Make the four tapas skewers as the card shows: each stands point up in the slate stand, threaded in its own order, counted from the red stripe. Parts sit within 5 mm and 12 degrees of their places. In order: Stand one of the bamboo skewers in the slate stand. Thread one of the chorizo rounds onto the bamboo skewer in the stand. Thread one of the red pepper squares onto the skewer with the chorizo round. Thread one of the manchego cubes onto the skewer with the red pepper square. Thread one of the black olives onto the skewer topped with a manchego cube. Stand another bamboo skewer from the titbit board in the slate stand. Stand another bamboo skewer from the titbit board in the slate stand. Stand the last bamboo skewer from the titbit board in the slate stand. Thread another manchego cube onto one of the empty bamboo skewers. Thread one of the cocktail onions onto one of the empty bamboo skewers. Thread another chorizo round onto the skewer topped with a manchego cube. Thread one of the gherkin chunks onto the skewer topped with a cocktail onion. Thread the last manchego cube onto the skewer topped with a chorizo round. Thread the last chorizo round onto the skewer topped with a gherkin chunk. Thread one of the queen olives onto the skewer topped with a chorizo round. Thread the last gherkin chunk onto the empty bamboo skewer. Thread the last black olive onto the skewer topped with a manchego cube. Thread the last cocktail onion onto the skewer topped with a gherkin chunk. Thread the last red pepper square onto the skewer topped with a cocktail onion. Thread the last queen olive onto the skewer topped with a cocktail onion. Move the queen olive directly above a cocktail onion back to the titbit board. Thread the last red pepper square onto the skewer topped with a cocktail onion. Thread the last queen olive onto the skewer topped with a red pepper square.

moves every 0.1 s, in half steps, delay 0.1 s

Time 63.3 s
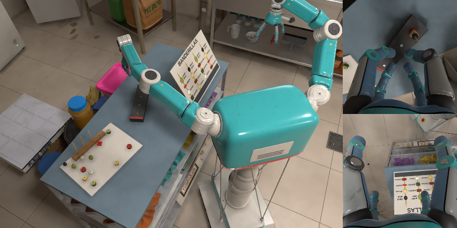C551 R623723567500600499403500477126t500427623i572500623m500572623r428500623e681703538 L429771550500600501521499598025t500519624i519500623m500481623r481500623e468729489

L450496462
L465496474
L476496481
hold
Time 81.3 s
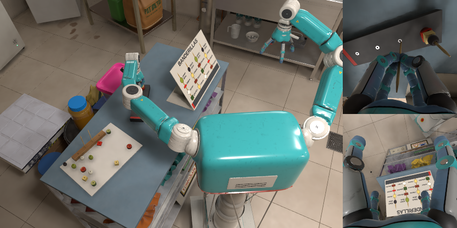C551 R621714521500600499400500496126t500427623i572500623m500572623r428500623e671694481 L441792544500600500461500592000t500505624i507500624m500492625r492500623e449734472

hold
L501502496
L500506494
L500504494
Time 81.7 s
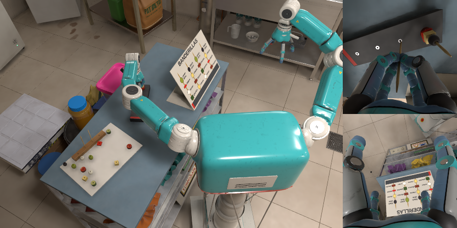C551 R620714521500600499400500496126t500427623i572500623m500572623r428500623e671694481 L441793543500600500461500592000t500505624i507500624m500492625r492500623e449735471

hold
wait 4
L499494498
hold
hold
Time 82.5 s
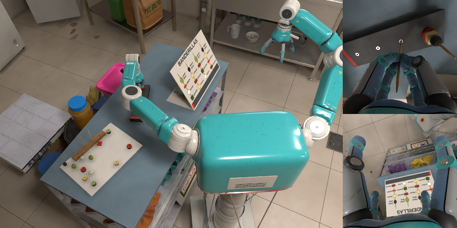C551 R620714521500600499400500496126t500427623i572500623m500572623r428500623e671694481 L441794543500600500461500592000t500505624i507500624m500492625r492500623e448735471

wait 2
L502498499
L502500499
L501502498
L501504498
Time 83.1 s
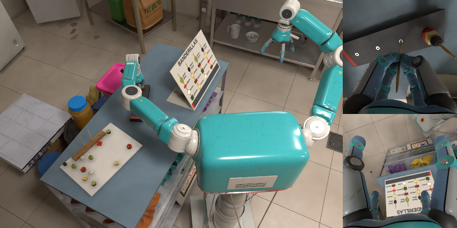C551 R621714521500600499400500496126t500427623i572500623m500572623r428500623e671694481 L442794543500600500461500592000t500505624i507500624m500492625r492500623e448735471

L501506498
L501504498
hold
hold
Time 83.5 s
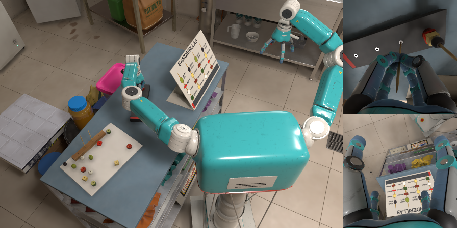C551 R620714521500600499400500496126t500427623i572500623m500572623r428500623e671694481 L442796543500600500461500592000t500505624i507500624m500492625r492500623e449736471

hold
L505500497
L511504497
L511508499
L507512498
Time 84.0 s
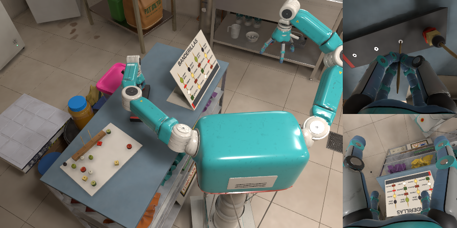C551 R620714521500600499400500496126t500427623i572500623m500572623r428500623e671694481 L443797543500600500461500592000t500505624i507500624m500491625r492500623e448737471

L504512499
L502508499t500498499m500504498r501500500
L502506499t500499500i499500499m500501499
Lt500501500i501500500m500499500r499500500
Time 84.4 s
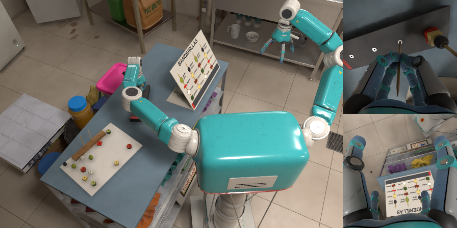C551 R620714521500600499400500496126t500427623i572500623m500572623r428500623e671694481 L443799543500600500461500592000t500506624i507500624m500492624r492500623e448737471

L504502499t500502500i502500500m500497500r497500500
Lt500503500i503500500m500496500r495500500
Lt500504499i503500499m500495500r494500500
Lt500508499i507500498m500494499r493500500
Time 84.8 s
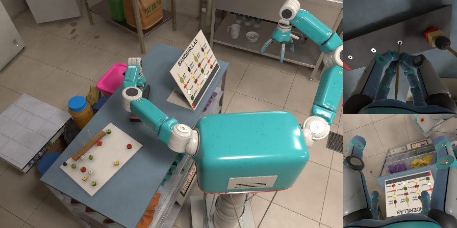C551 R620714521500600499400500496126t500427623i572500623m500572623r428500623e671694481 L444800543500600500461500592008t500509624i511500625m500488624r489500623e449738471

Lt500506499m500496499r497500500
Li503500499m500498499
hold
hold
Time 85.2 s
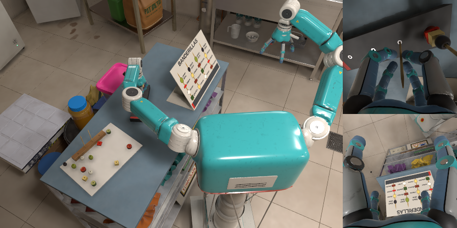C551 R620714521500600499400500496126t500427623i572500623m500572623r428500623e671694481 L444800543500600500461500592017t500515623i516500623m500485623r485500623e449738471

Lm500501500
hold
hold
L499472498
L499446498
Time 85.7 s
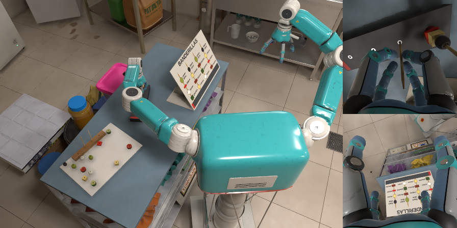C551 R620714521500600499400500496126t500427623i572500623m500572623r428500623e671694481 L444798543500600500461500592016t500515623i515500623m500485623r485500623e448737471

L501418498
L498404493
L477418469500504500500
L455444441500506500500m500499500r499500500
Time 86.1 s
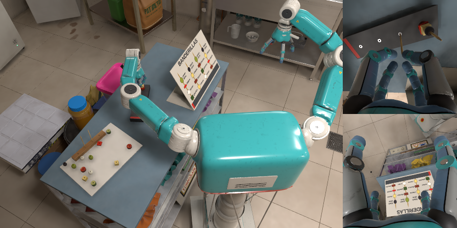C551 R621715521500600499400500496126t500427623i572500623m500572623r428500623e671694481 L442781541500600500462500593016t500515623i515500623m500486623r485500623e446729468

L440470422500508500500
L433488414500508500500
L432496412500508500500
L430496412500508500500t500501500
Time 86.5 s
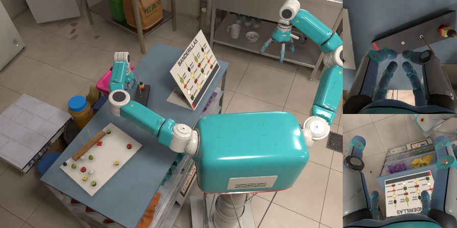C551 R620714521500600499400500496126t500427623i572500623m500572623r428500623e671694481 L428778523500600500468500595017t500515623i515500623m500485623r485500623e435725451

L430496412500508500500
L432494412500508500500
L434494413500508500500
L432496412500508500500i501500500m500499500r499500500
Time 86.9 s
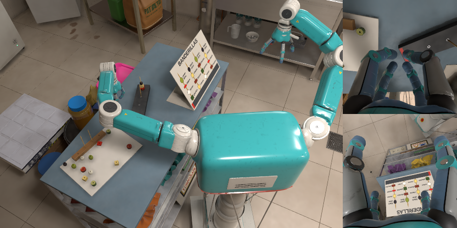C551 R621714521500600499400500496126t500427623i572500623m500572623r428500623e671694481 L411777502500600501474499597018t500516623i515500623m500485623r485500623e430722434

L430496412500508500500
L430496412500508500500
L429496413500508500500
L431496414500508500500t500501500
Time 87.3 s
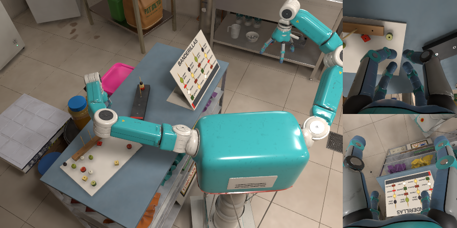C551 R621714521500600499400500496126t500427623i572500623m500572623r428500623e671694481 L398777485500600501480499598019t500516623i516500623m500484623r484500623e429718420

L431496414500508500500
L432496412500508500500
L433496414499508502500
L436496419499508502500
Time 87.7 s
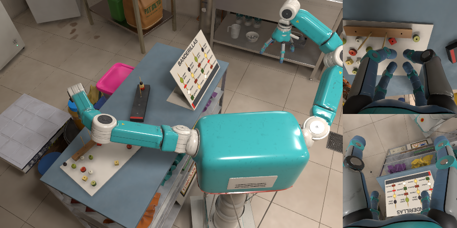C551 R621714521500600499400500496126t500427623i572500623m500572623r428500623e671694481 L382777465500600500486500599020t500517623i516500623m500484623r484500623e430715412

L444498430500506500500
L455498443500504500500
L469500459
L480502474500502500500
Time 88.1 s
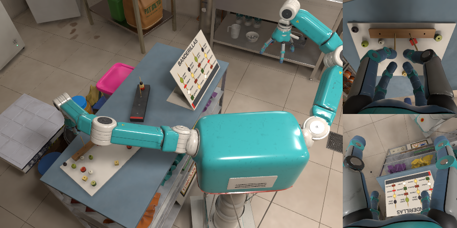C551 R620714521500600499400500496126t500427623i572500623m500572623r428500623e671694481 L373777454500600500489500599020t500517623i516500623m500484623r484500623e430714410

L491500487
hold
hold
hold
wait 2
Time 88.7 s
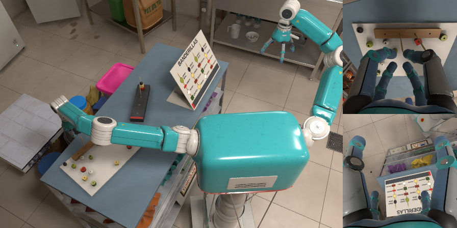C551 R621714521500600499400500496126t500427623i572500623m500572623r428500623e671694481 L373778453500600500490500599020t500517623i516500623m500484623r484500623e430714410

L500498500
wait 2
L501498498
hold
L502500499
L506516500
L510536501
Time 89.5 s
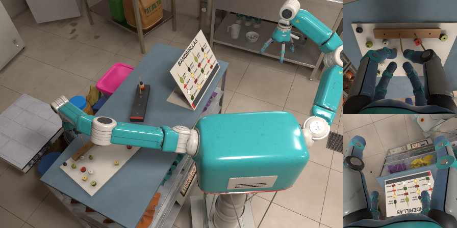C551 R621714521500600499400500496126t500427623i572500623m500572623r428500623e671694481 L374781453500600500490500599020t500517623i516500623m500484623r484500623e430714410

L508556500
L504572499
L502568501
L500554500t500496500i497500500m500504500r504500500
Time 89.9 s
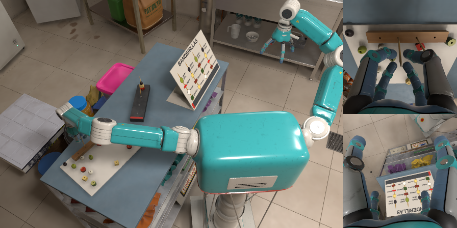C551 R620714521500600499400500496126t500427623i572500623m500572623r428500623e671694481 L374794453500600500490500599020t500517623i516500623m500484623r484500623e429717412

L499534498t500495500i496500500m500505500
L499520498t500495500i496500500m500505500r505500500
L501508498t500495500i495500500m500505500r505500500
Lt500495500i495500500m500505500r505500500
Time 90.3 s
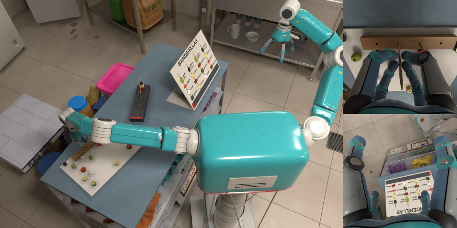C551 R620714521500600499400500496126t500427623i572500623m500572623r428500623e671694481 L374800453500600500490500599009t500511623i512500623m500489623r488500623e428719414

Lt500495500i495500500m500506500r505500500
Lt500495500i495500500m500506500r505500500
Lt500495500i495500500m500506500r506500500
L500492500t500498499i498500499m500503498r505500499
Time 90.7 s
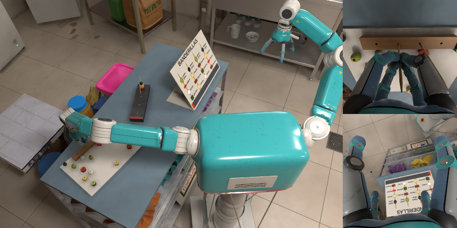C551 R621714521500600499400500496126t500427623i572500623m500572623r428500623e671694481 L374800453500600500490500599001t500507624i508500624m500492625r492500624e428719413

L500476500t500498498i498500498m500505497r503500498
L501452498
L501428498r501500498
L513418499500498500500m500504498
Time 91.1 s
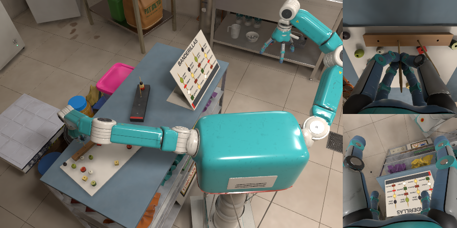C551 R621714521500600499400500496126t500427623i572500623m500572623r428500623e671694481 L374788453500600500490500599001t500507624i508500623m500493624r493500623e429716411

L545430501500494500500
L576450511500492500500
L586474537500492500500
L583490563498492499500
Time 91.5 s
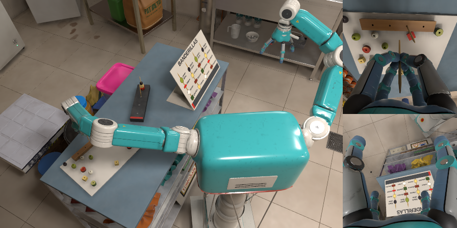C551 R621714520500600499400500496126t500427623i572500623m500572623r428500623e671694481 L390780459499600500484500599001t500507624i508500623m500493624r493500623e433709403

L574498579499492498500
L569498586501490498500
L568496588501490498500
L568496588501492498500
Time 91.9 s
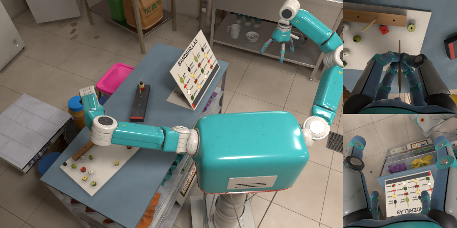C551 R621714521500600499400500496126t500427623i572500623m500572623r428500623e671694481 L403780475500600500478500598001t500507624i508500623m500493624r493500623e431712410

L566496589500492500500
L566498589500492500500
L566498587500492500500
L566496587500492500500e501532575
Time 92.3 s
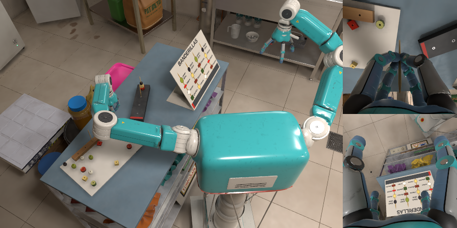C551 R620714521500600499400500496126t500427623i572500623m500572623r428500623e671694481 L417780495500600500472500596001t500507624i508500623m500493624r493500623e428721424

L564494587500490500500e508528581
L566494589500490500500e515526585
L566498589500492500500
L563504585500492500500
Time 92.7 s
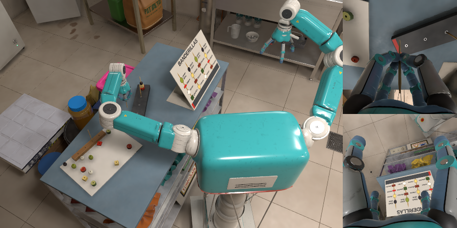C551 R621714521500600499400500496126t500427623i572500623m500572623r428500623e671694481 L433781517500600500465500594001t500507624i508500623m500493624r493500623e431727443

L556518572502492501500
L544532555502494501500
L524542529
L506542508
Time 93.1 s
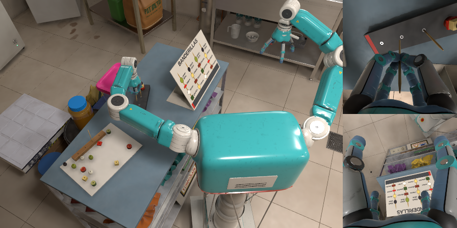C551 R621715521500600499400500496126t500427623i572500623m500572623r428500623e671694481 L441787527500600500462500592001t500507624i508500623m500493624r493500623e436732455

L499530498
L501516498
hold
L501498498
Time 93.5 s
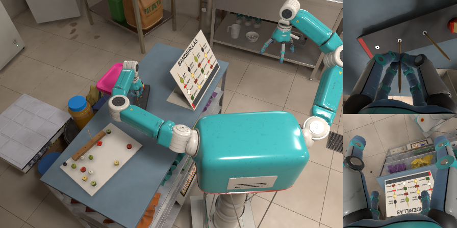C551 R621714521500600499400500496126t500427623i572500623m500572623r428500623e671694481 L441792527500600500462500592001t500507624i508500623m500493624r493500623e436734455

hold
hold
hold
hold
hold
